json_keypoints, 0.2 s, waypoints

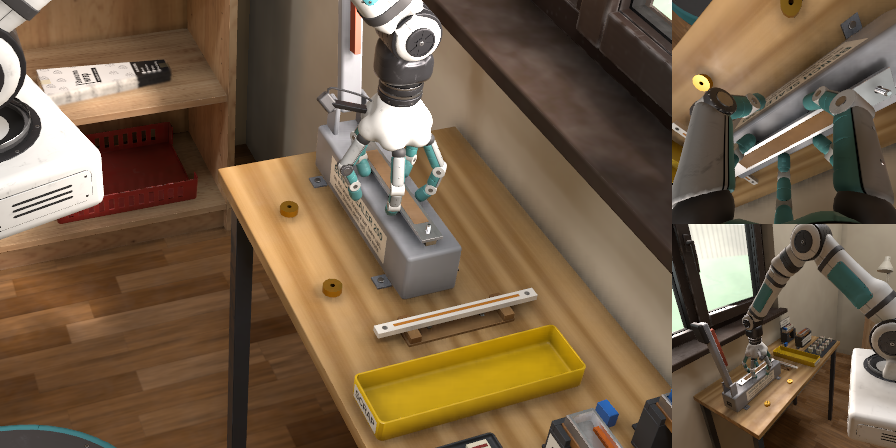R 581 -146 97, 0 0 -100, 97 -25 0, 79, tips 0 -48 147, 46 -14 147, 28 38 147, -28 38 147, -45 -15 147. Base. Camera -294 -1063 1051, 50 59 -63, 80 -60 7
{"arm": {"points": [581.1, -145.5, 216.8, 532.9, -133.3, 96.9, 628.8, -158.1, 96.7], "thumb": [0.0, -47.7, 146.7], "index": [45.6, -14.4, 146.6], "middle": [27.8, 38.4, 146.6], "ring": [-27.9, 38.4, 146.7], "little": [-44.6, -14.5, 146.9]}, "base": [0.0, 0.0, 0.000]}

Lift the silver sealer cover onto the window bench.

{"arm": {"points": [582.3, -145.2, 215.8, 542.9, -135.4, 95.9, 621.0, -155.6, 95.7], "thumb": [0.0, -37.0, 146.7], "index": [35.4, -11.8, 146.7], "middle": [21.1, 29.7, 146.6], "ring": [-21.8, 30.3, 146.8], "little": [-34.4, -11.0, 146.9]}, "base": [-0.1, 0.2, 0.000]}
